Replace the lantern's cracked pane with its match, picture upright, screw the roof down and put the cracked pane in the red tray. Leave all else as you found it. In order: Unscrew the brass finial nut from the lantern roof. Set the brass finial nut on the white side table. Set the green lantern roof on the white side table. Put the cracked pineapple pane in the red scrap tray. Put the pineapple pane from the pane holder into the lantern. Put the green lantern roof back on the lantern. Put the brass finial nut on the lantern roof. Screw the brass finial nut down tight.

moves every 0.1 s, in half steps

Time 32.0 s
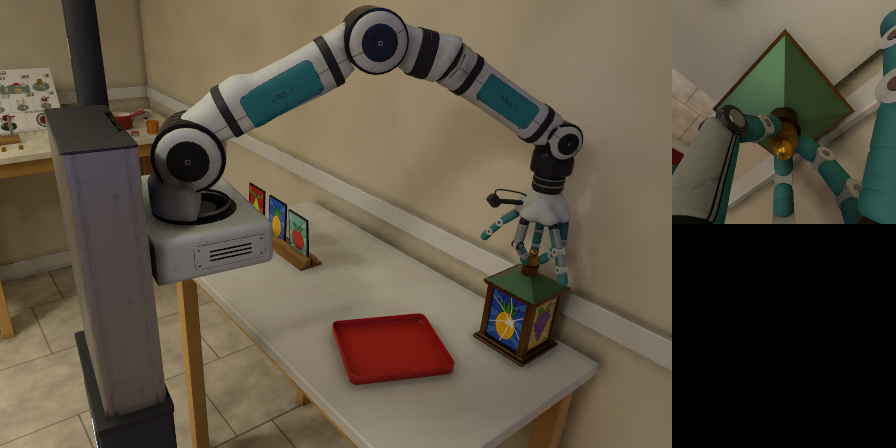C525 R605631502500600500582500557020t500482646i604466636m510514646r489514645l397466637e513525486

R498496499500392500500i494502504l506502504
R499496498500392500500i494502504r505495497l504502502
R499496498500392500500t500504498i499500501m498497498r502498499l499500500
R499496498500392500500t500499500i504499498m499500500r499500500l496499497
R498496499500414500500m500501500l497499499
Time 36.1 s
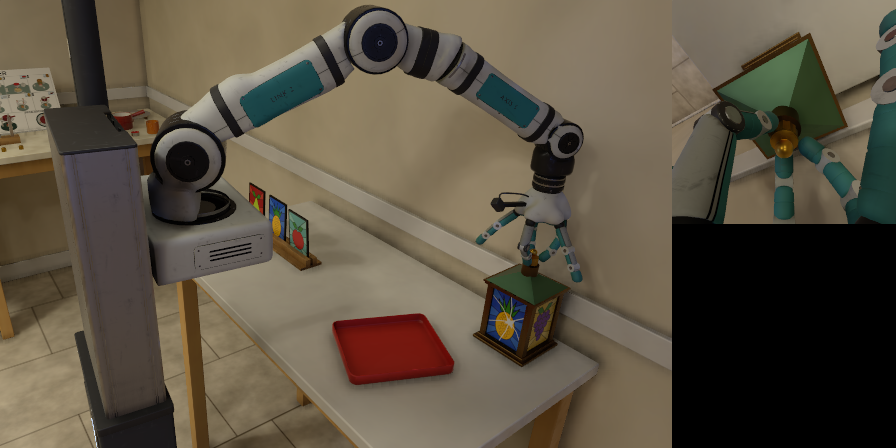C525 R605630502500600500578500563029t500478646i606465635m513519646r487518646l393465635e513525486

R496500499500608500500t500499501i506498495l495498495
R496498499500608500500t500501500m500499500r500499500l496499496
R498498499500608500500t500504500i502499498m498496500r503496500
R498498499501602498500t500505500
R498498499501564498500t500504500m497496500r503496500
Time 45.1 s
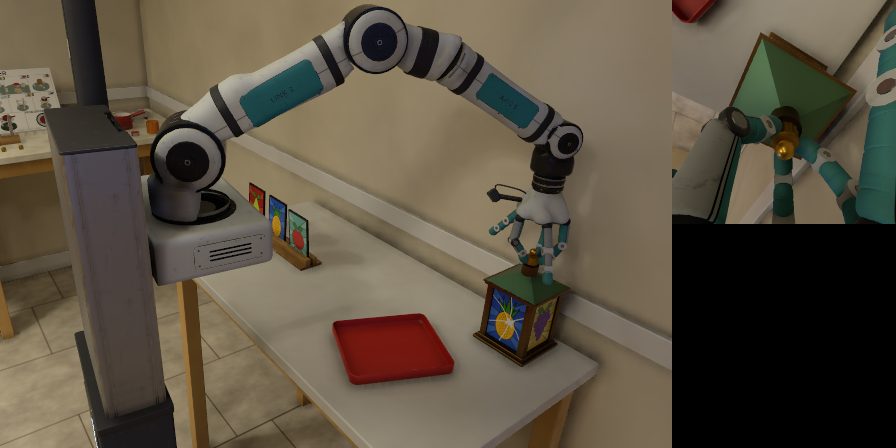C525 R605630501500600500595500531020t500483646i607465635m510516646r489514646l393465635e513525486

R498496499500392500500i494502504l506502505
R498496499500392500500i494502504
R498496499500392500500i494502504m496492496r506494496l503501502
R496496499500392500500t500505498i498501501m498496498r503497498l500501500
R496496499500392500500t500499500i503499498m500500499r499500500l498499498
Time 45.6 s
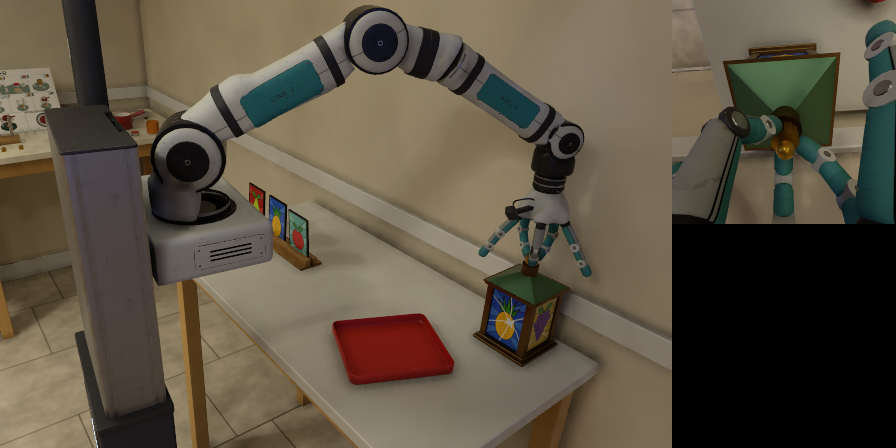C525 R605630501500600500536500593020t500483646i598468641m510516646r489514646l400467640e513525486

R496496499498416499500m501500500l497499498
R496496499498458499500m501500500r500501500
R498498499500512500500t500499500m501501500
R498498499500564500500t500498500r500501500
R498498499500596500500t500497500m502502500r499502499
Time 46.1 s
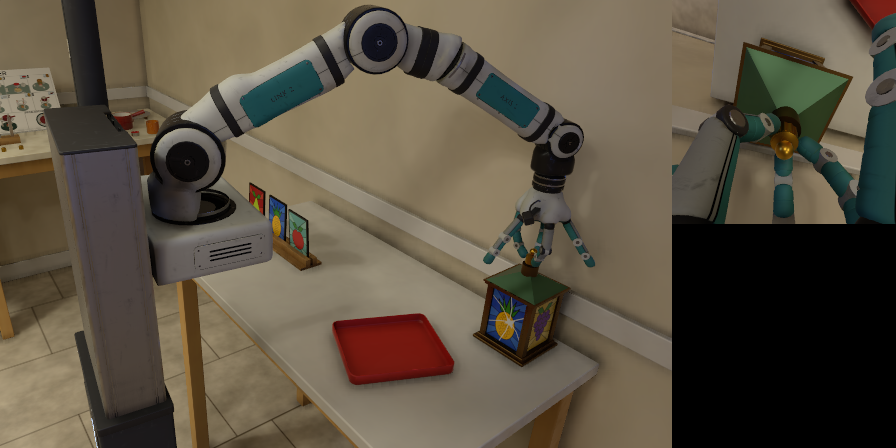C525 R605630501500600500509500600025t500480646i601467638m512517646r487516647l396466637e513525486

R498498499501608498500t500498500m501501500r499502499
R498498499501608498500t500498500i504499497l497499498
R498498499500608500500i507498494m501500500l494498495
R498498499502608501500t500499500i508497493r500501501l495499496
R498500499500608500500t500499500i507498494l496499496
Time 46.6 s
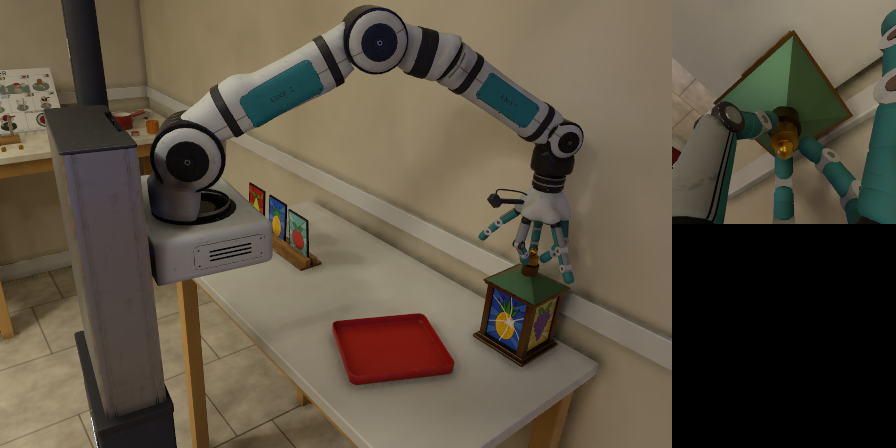C525 R605630502500600500588500547029t500478646i607465634m513518646r486518646l393465634e513525486

R496498499500608500500t500502501i506498495m500499501r500500501l495498495
R496498499501608498500t500504500m498497500r502496500
R499496498501602498500t500505500m497497500r503496500
R499498498500564500500t500504500m497496500r503496500
R498498499500516500500t500503499i499500501m499499499r501498499
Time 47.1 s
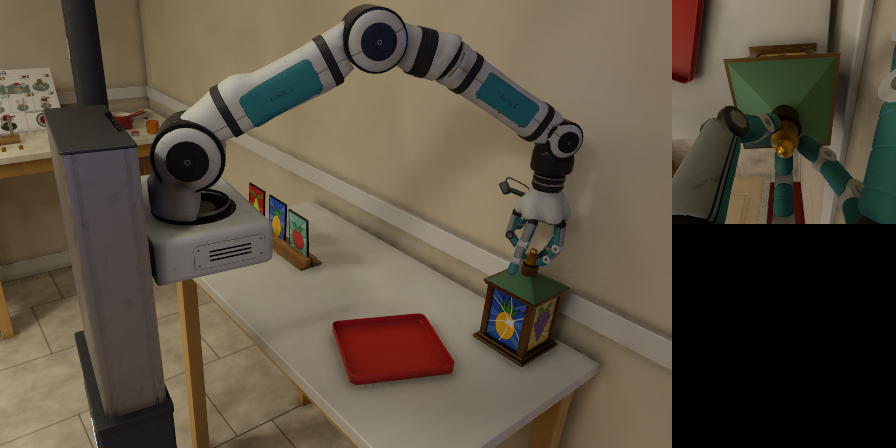C525 R605630501500600500594500465023t500481647i613463629m512516647r488516647l388463630e513525486

R498498499500460500500t500507496i495501504m497496497r503496497l504501503
R498498499500416500500t500510494i494502505m495493495r505494495l506502505
R498498499500396500500t500509495i494502505m496493496r505495496l506502505
R498496499500392500500t500509495i494502505m496493496r505495496l506502505
R498496499500392500500i494502505l506502505
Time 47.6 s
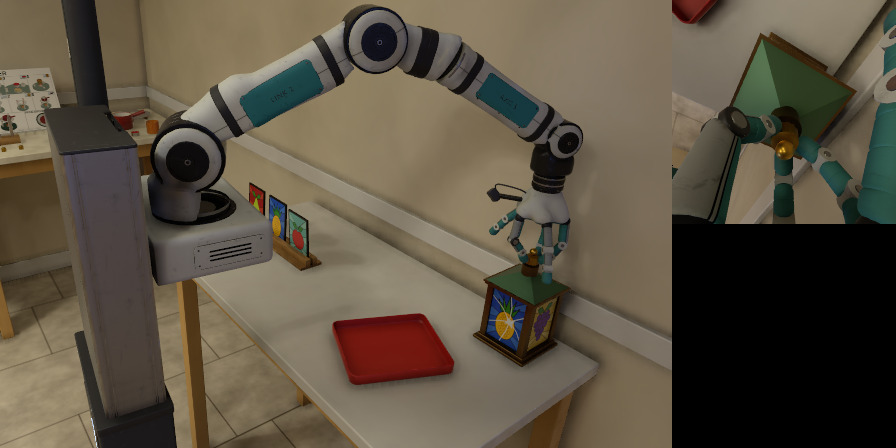C525 R605630501500600500595500530021t500483646i606465635m511516646r489514646l394465635e513525486

R498496499500392500500i494502504l506502504
R498496499500392500500i494502504l506502504
R498496499500392500500i494502504l506502504
R498496499500392500500t500504498i499500501m498497498r502498498l501500501
R498496499500392500500t500499500i504499498m500500501r500500501l496499498
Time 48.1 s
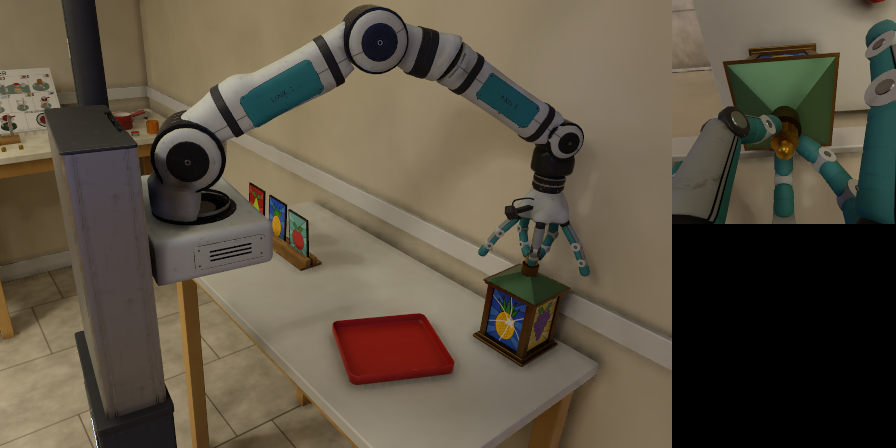C525 R605630501500600500536500593021t500483646i598468640m511516646r489515646l402468641e513525486

R496496499500414500500m501500500r500501500l496499497
R496496499500456500500m501500500r500501500
Rt500499499m501501499r500501499
Rr500501499
Rt500498500m501502500r499501499
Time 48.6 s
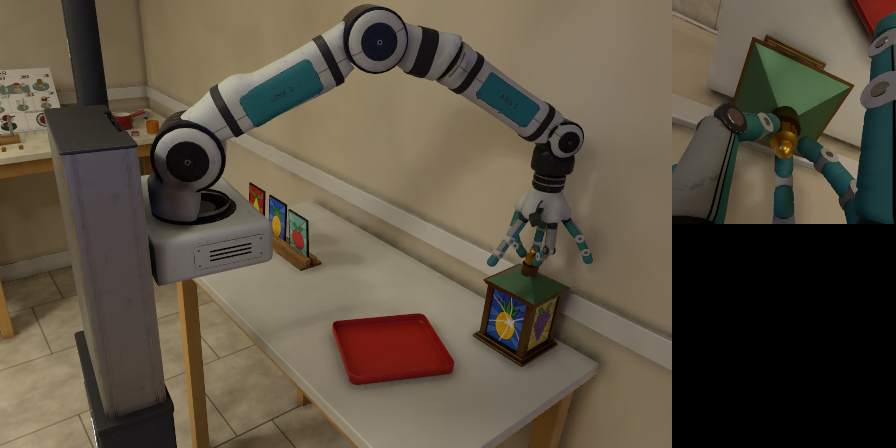C525 R605630501500600500488500599025t500480646i603467638m512517646r488517646l399467638e513525486

R498500499500524500500m500501500
R498500499500566500500i500500499l499500500
R498498499500598500500t500498501i504499497m501500501r500501501l494498496
R498498499500608500500i507498494r500501501l492497494
R498498499500608500500t500498500i508497493m501501500l493498494
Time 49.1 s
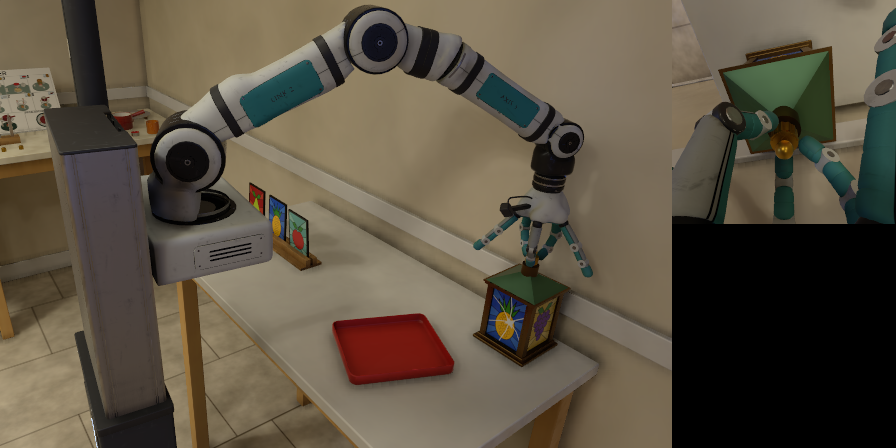C525 R605630502500600500556500583029t500478647i607465634m513518647r487518646l392465633e513525486

R498498499500608500500t500499500i504499496r499501501l495498495
R498498499501608498500i502499498l496499497
R498498499501608498500
R498498499500608500500t500502500i506498494m500499501r501498500
R498498499500608500500t500505500m498497501r503496500
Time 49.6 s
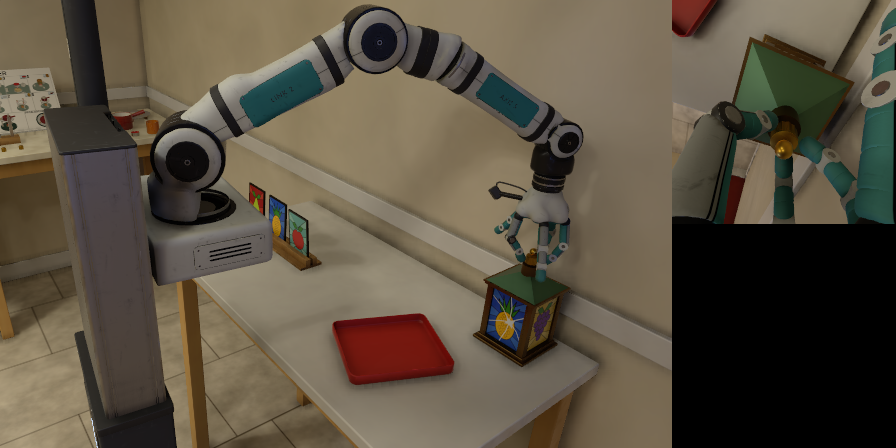C525 R605630502500600500600500499029t500478647i607465634m514519647r487518647l387463629e513525486

R498500499500600500500t500505500m498496500r503496500
R498498499500564500500t500504500m497495500r503496500
R496498499500518500500t500502498i504499496m498498498r502498498l501500501
R498498499500460500500t500506496i502499498m497496497r503495496l503501503
R498498499500416500500t500508495i498501501m496495496r504493495l506502505
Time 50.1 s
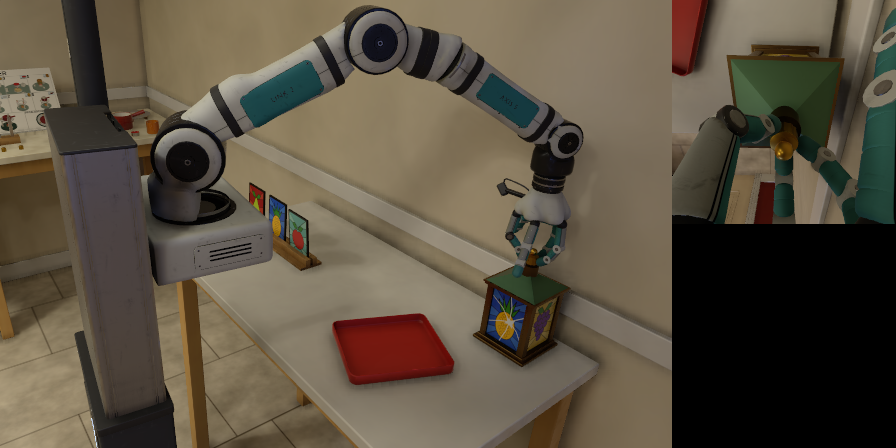C525 R605630502500600499598500482021t500482646i608465634m511515646r489515646l389464631e513525486

R498496499500396500500t500506497i496501503m497495497r503495497l507502506
R498496499500392500500t500508496i495501504m497494497r505495497l506502505
R498496499500392500500i498501502m497493496r505494496l506502505
R498496499500392500500i499501501l506502505
R498496499500392500500l505502504
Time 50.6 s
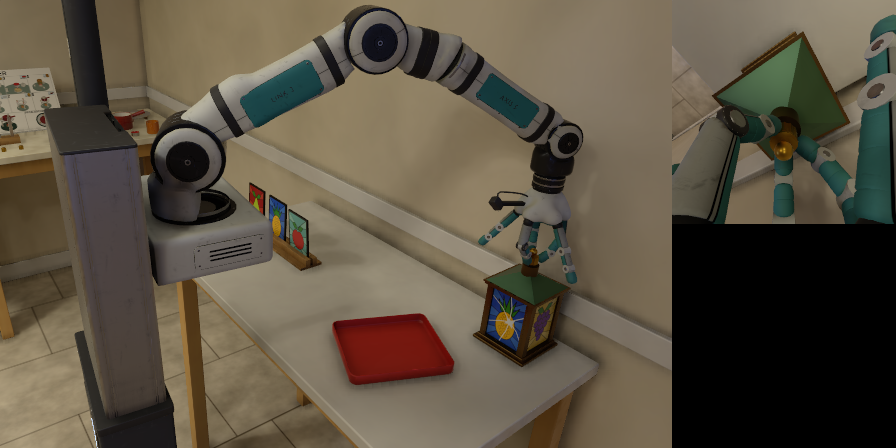C525 R605630502500600500570500572020t500482645i601467639m510515645r489514646l399467639e513525486

R498496499500392500500m497494497l502501502
R498496499500392500500t500504498m498497498r502497498l499500500
R498496499500392500500t500499500m500501500r500501500l498499498
R496496499500416500500
R496496499500458500500m501500500r500501500
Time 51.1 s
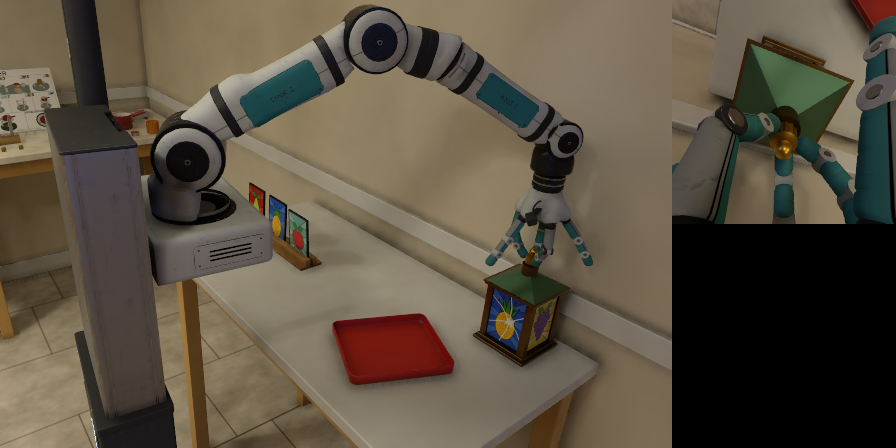C525 R605630502500600500491500600023t500480646i601468640m511516646r489516646l399467638e513525486

R499498498500512500500t500499500m501500500r499501500l499500500
R499498498500564500500m501501500r499501500l500500501
R498498499500596500500t500499500r499501500l500500501
R498498499500608500500
R498498499500608500500t500499500i504498497m501501500r499501500l497499497
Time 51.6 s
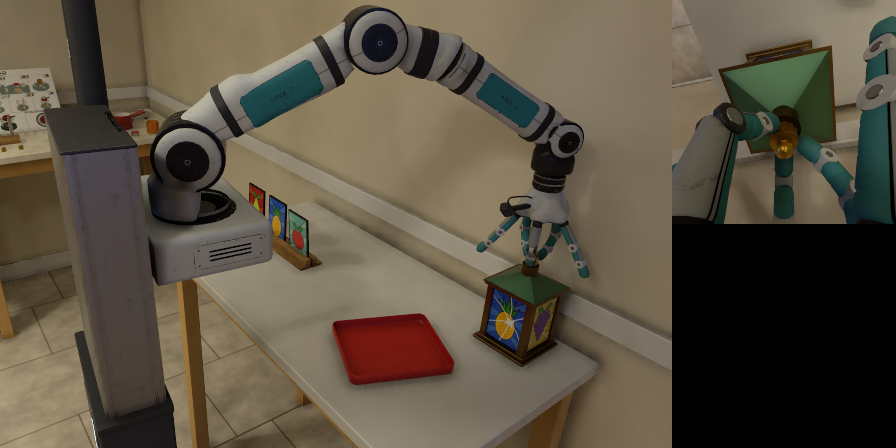C525 R605630502500600500556500583026t500479646i601468640m512517646r488517646l399467639e513525486

R496498499501608498500t500498500i506498496m501501500r499501500l492498494
R496498499501608498500m501501500r499502500l491497493
R498498499500608500500i504499496m501501501l493498494
R498500499500608500500t500501501i509497492m500499501r501499501l496498496
R498500499500608500500t500504501m498497501r502497501
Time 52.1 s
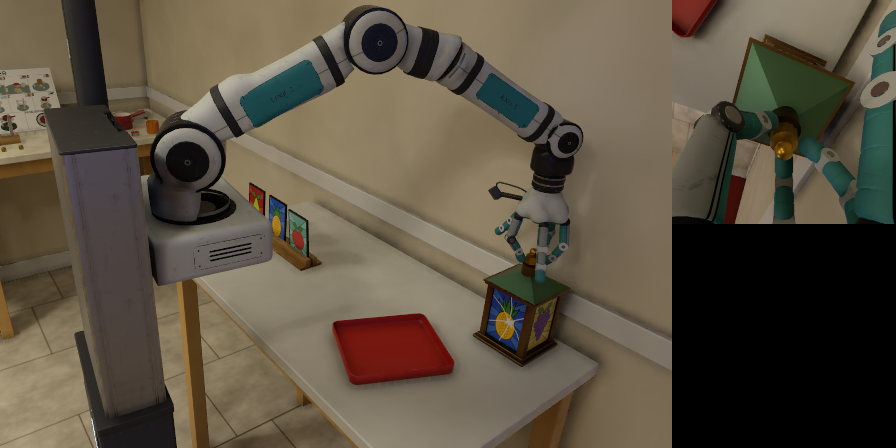C525 R605630502500600499600500499028t500478647i608465634m513518647r487518647l390464632e513525486

R498498499501602498500t500504500m497496500
R499498498501564498500t500501499m499499499r501499499
R498496499502516501500t500504498i500500499m497497498r503496498l498500499
R498498499502460501500t500508496i497501503m496494496r504494496l501501501
R498498499500416500500i494502505m496494497r504494497l505502505
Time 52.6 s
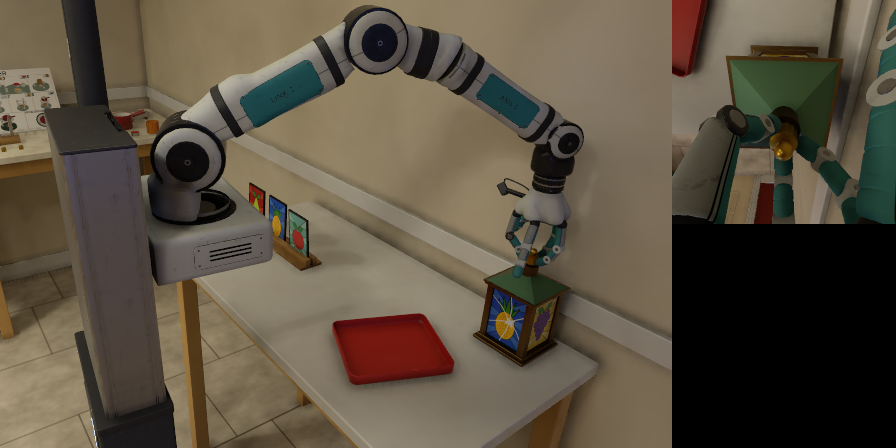C525 R605630502500600500598500481021t500482646i609465633m511515646r489515646l390464632e513525486

R497496497500396500500t500507497i493502505r505495497l506502505
R498496499500392500500t500509496i494502505m496493497r506494497l506502505
R498498499500392500500i494502504m495492496r506493496l506502504
R498498499500392500500t500509495i494502504r506492495l503501502
R498498499500392500500
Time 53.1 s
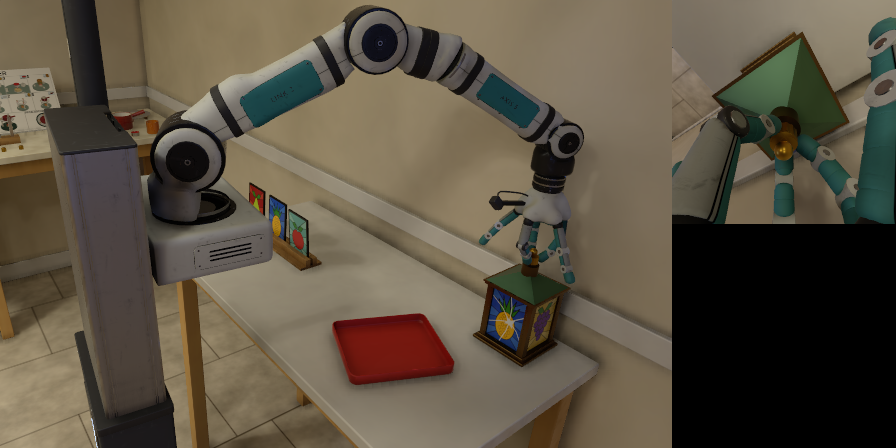C525 R605630502500600500570500572020t500482646i599468640m511514646r490515646l402468641e513525486

R498498499500392500500i494502503
R498496499500392500500
R496496499500392500500i494502503m494494495l498499498
R496496499501414498500i494502503
R498492499501456498500
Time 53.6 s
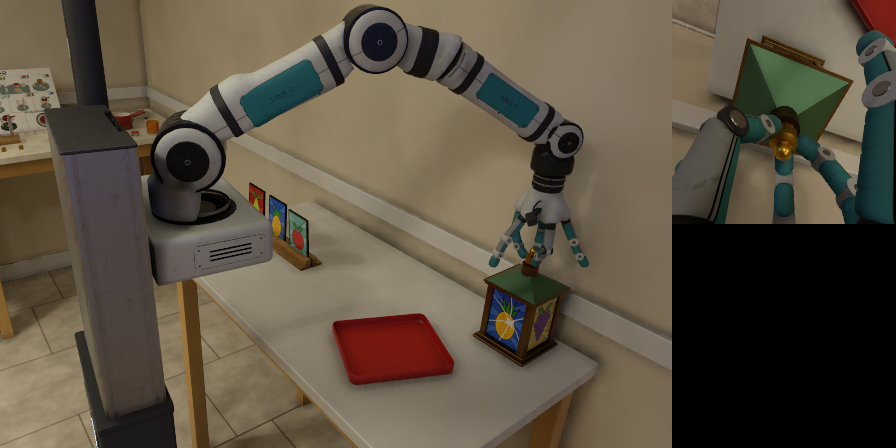C525 R605630502500600500490500599020t500482646i591471644m511514646r489515646l405469643e513525486

hold
R499494498
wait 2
Rm494495496
R496492499
R496484499
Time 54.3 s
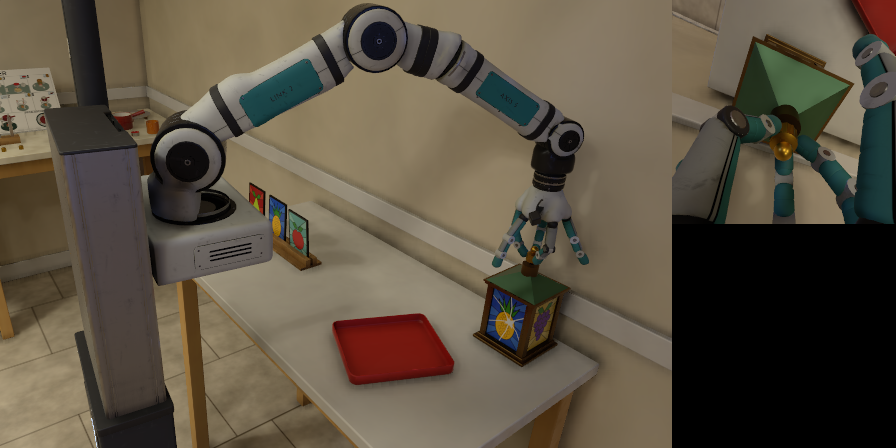C525 R605629502500600500489500599020t500482646i589471645m511514646r489515646l405469643e513524486

R491476489500502500500
R482470474
R470478452500506500500
R457500432500508500500
R450526421499508502500
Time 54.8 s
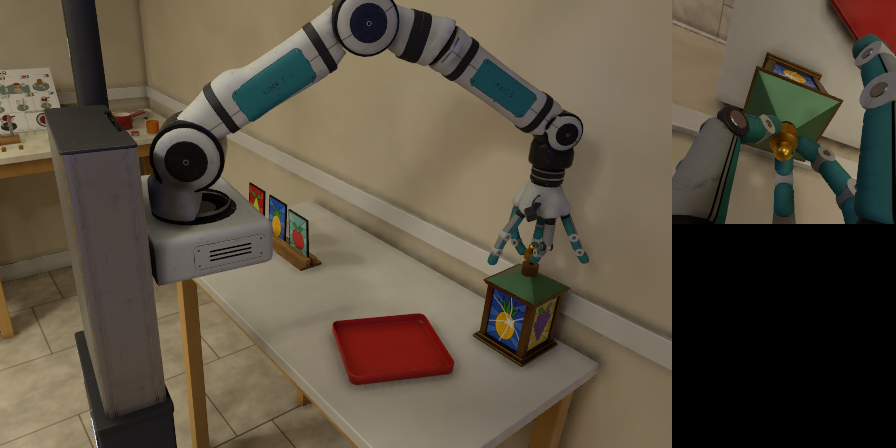C525 R599625492500600500493500600020t500482646i589471645m511515646r489515646l405469643e508517482

R450544419499508502500
R454558427498508499500
R459568434498508499500
R463576441500508500500
R467586447500510500500
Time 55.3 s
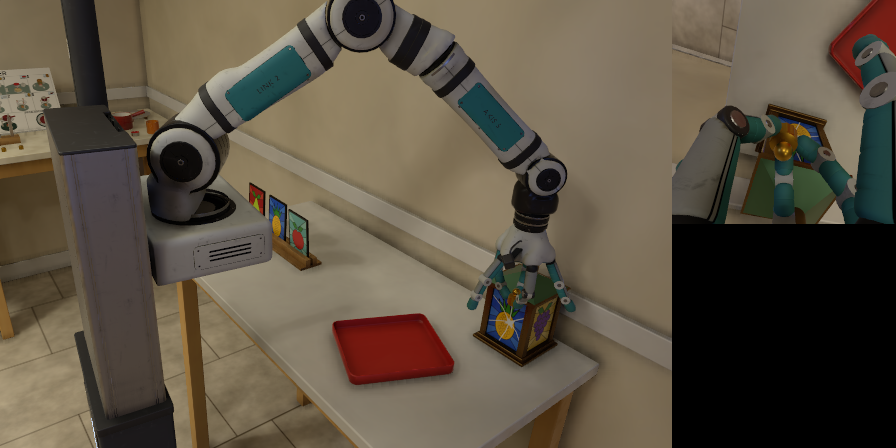C525 R588641474500600500500500600020t500482646i589471645m511515646r489515646l405469643e508516474

R473592457500510500500
R478598467500508500500
R482600476498508499500t500509496m494495497r506492494
R488602484498508499500
R492590491500506500500
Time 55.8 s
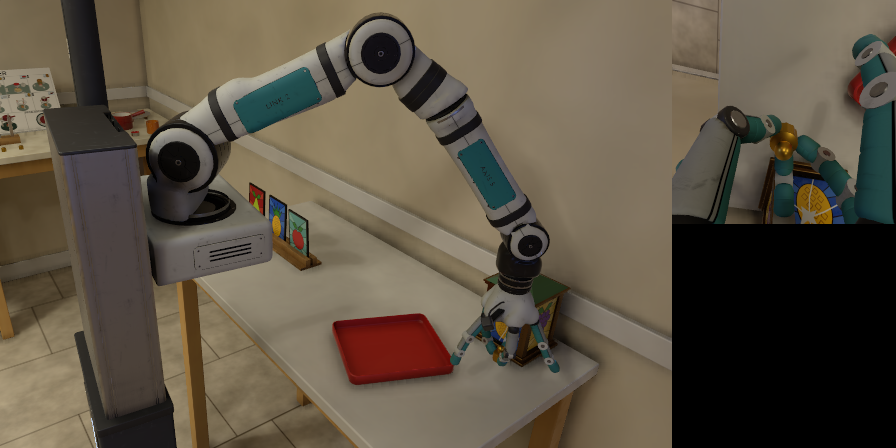C525 R583668465499600499508501600020t500482646i589471645m511515646r489515646l405469643e516529469

R495572496501504498500
R496546499
R498524499
R500510500t500505498m497497499r503496498l497499498
R498506499t500499500m500499500r500499500l499500500
